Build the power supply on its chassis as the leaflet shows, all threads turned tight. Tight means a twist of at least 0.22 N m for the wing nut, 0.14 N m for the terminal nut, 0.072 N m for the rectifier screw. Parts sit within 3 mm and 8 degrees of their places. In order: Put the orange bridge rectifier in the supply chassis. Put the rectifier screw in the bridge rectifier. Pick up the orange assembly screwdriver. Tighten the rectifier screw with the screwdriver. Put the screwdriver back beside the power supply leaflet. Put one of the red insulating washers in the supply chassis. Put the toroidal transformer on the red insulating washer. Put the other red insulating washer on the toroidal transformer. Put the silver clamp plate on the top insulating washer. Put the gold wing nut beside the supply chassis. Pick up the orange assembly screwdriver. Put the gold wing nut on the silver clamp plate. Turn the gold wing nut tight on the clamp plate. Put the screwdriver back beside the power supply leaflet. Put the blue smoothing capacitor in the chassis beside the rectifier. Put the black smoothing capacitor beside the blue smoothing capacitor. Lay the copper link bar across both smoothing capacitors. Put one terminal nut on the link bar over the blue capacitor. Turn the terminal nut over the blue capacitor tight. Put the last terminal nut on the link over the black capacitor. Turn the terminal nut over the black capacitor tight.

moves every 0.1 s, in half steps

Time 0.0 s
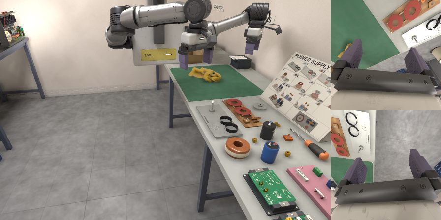C531 R530563432504600498413502451094e460532475 L612573513501600496443497418094e638539592

hold
R500496500 L500496500
R500484500e500486500 L500484500e500484500
R500470500e500468500 L500470500e500470500
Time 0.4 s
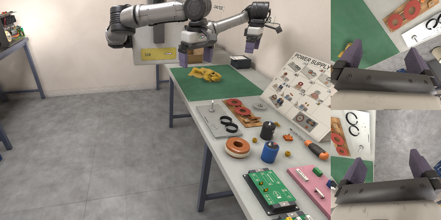C531 R530560432504600498413502451094e460532475 L612571513501600496443497418094e638538592

R501456498e500456500 L501456498e500456500
R500448500e504452502 L500448500e498450499
R500446500e504452502 L500446500e497450501
R500452500e502456501 L500454500e500454500
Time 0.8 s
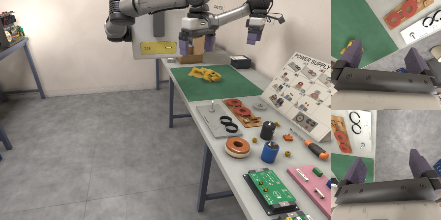C531 R530550432504600498413502451094e460522476 L612560513501600496443497418094e637528592

R500456500e500456500 L500456500e500456500
R500458500e500456500 L500456500e500456500
R500458500e500456500 L500458500e500458500
R500460500e500458500 L500460500e500460500
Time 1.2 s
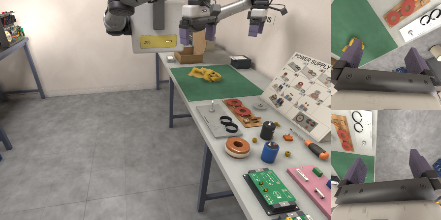C531 R530541432504600498413502451094e461513476 L612552513501600496443497418094e637519592

R500462500e500460500 L500462500e500460500
R500460500e500460500 L500460500e500460500
R502464501e499462497 L500464500e502462501
R500474500e495468496 L500474500e504472500
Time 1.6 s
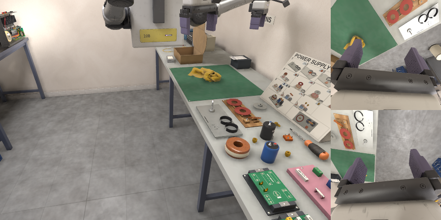C531 R530533432504600498413502451094e460505476 L612544513501600496443497418094e637511592

R500490500 Le503486499
hold
hold
hold
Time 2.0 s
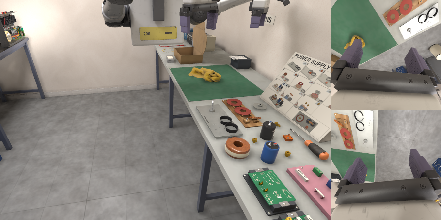C531 R530533432504600498413502451094e460503475 L612543513501600496443497418094e638509592

hold
B501500501
B510500509
B524500522
B541501537
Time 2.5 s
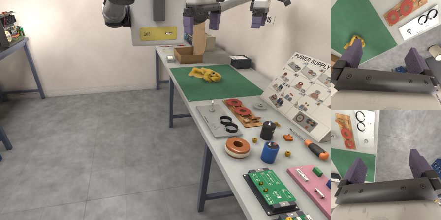C531 R534533430504600498414502449094e463503470 L614544513501600496446497416094e638509592

B552500547
B557498551
B556496550
B548495543
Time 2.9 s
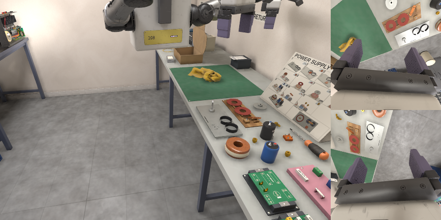C531 R558533415504600498422502437094e482503446 L625543508501600496458497409094e638509590

B535495532
B519496518
hold
hold
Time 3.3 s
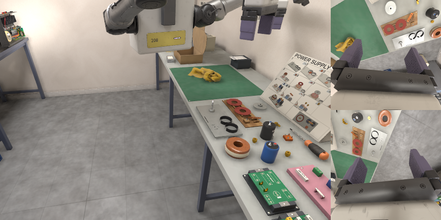C531 R568533409504600499426502433094e491503435 L629543506502600496464497407094e637509589

hold
hold
hold
hold
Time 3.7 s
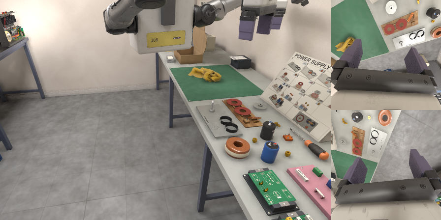C531 R568533409504600499426502433094e490503436 L629543507502600496463497407094e637509589

hold
hold
L504502497498498499500
L508502493495496497500
L515504487491494496500
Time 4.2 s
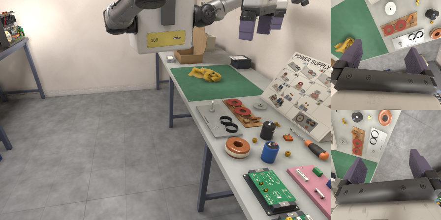C531 R568533409504600499426502433094e490503436 L630543506502600495465496407094e637509589

L522506482487492494500
L529506476485488491500
L536506470481486489500e503510499
L540508466477486487500e504514502
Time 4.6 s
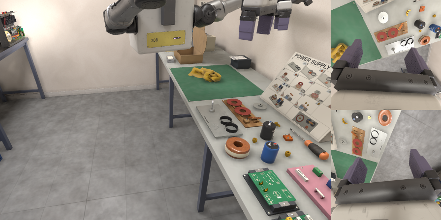C531 R568533409504600499426502433094e490503436 L636545502509598485471488405094e638512589

L547508462474484485500e505520503
L551506458470484484500e507526499
L557502454468484483500e507526499
L561500451464482483500
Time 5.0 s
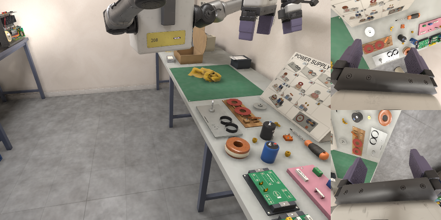C531 R568533409504600499426502433094e490503436 L646546493522592467480471406094e639517589

L563496450462482482500
L564492448459484479500
L565488447457488478500
L561484445456490477500
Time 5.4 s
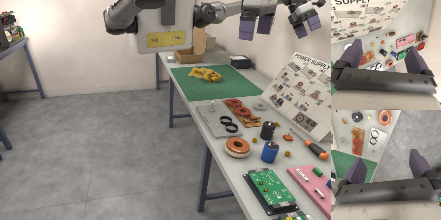C531 R568533409504600499426502433094e490503436 L659545482538575446484448416094e641523588

L557480445454492476500
L551478444454496476500
L542474443455502474500
L532472442455508474500
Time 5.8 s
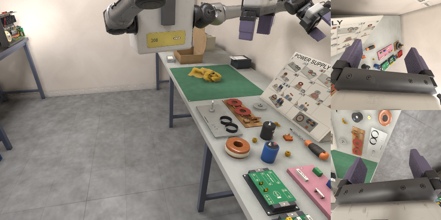C531 R568533409504600499426502433094e490503436 L670540471550548428476427436094e643531585

L519472440455512472500
Re500498500 L506474441458516471500e507542475
L490480440462522473500e508538473
L475482440466530473500e506534472
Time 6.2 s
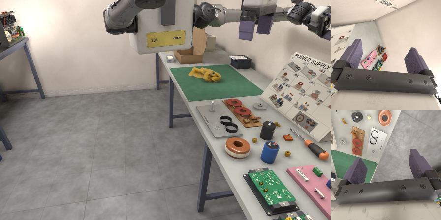C531 R568533409504600499426502433094e490502436 L671535459546514413455418463094e645540580

L461494442473534474500e506536468
L448500442478538472500e505536465
L436510443484542473500e505532461
L428520446490544473500e504528462
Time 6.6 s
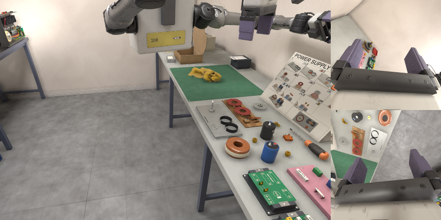C531 R568533409504600499426502433094e490502436 L661535447522493403434425491094e646547573

L420532449497546474500e503528460
L416544454503546475500
L416556458512546475500
L419564462518544475500e501520456
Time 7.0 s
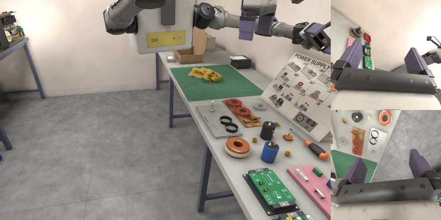C531 R568533409504600499426502433094e490503436 L644544437488493401423438514094e646552564

L425572467524540473500e500520453
L433586473530536474500e499518455
L441586479532534473500e499512455
L455588483535528472500e498510457
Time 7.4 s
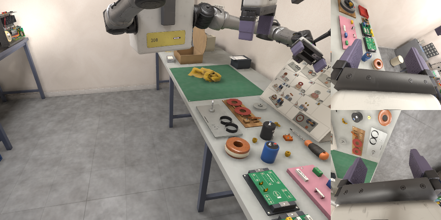C531 R568533409504600499426502433094e490502436 L630560431463516409418449524094e646556555

L464590487538522471500e498504457
L476588491540518470500e498500457
L487582494540512470500e497500459
L499576497539508470500e496504463
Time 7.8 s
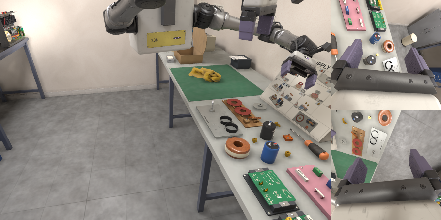C531 R568533409504600499426502433094e490503436 L624578429458548423411460523094e646557546

L506570501536504470500
L513564501534500470500
L519554502531496471500
L522544501528494473500
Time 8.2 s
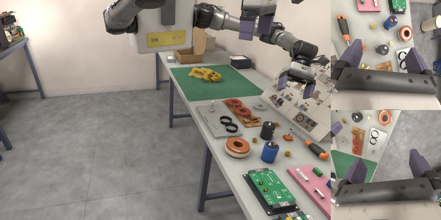C531 R568533409504600499426502433094e490502436 L627591429471573438404475516094e645556539

L523536502525494474500
L525528503520494476500
L523522502517492477500
L521518503516492481500
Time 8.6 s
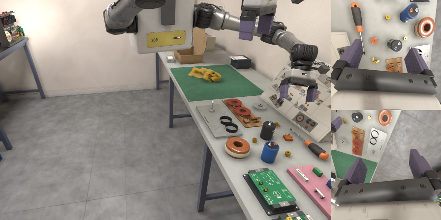C531 R568533409504600499426502433094e490502436 L632598430487585449401490508094e644555534

L519512502512494484500
L515510501510496487500
L513506501506496492500
L506502501503496495500
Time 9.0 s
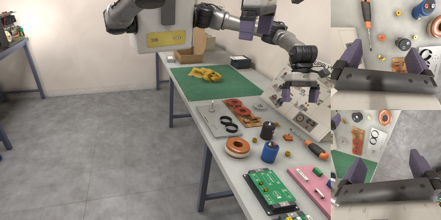C531 R568533409504600499426502433094e490502436 L635600430497590456400499504094e643554532

hold
L500500500501500498500
hold
hold
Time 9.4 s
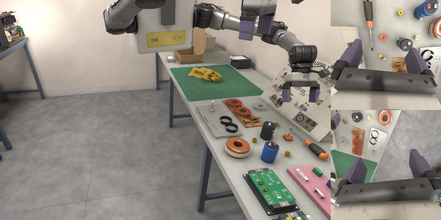C531 R568533409504600499426502433094e490502436 L635600430499590456400500503094e643554532

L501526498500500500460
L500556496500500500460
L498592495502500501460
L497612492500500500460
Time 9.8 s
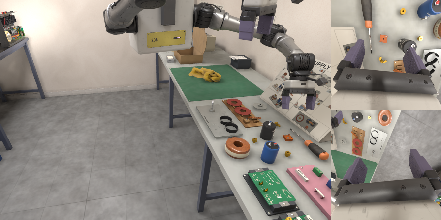C531 R568533409504600499426502433094e490502436 L635610429499590457400500503081e642558530

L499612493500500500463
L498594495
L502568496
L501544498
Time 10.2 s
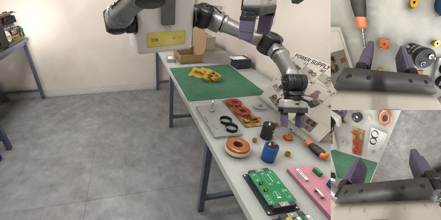C531 R568533409504600499426502433094e490502436 L635630428499590457400500503045e638567527

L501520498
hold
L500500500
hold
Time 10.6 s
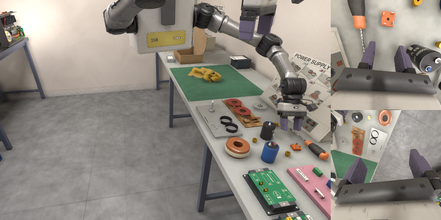C531 R568533409504600499426502433094e490502436 L635633428499590456400500503044e638568526

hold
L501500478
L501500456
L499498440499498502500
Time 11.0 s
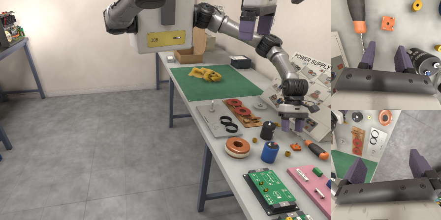C531 R568533409504600499426502433094e490502436 L635633424499590457400500503044e636569522

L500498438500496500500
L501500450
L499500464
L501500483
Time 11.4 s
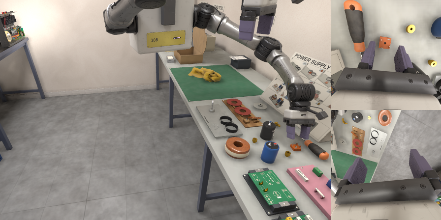C531 R568533409504600499426502433094e490502436 L635633413499590457400500501044e631570512

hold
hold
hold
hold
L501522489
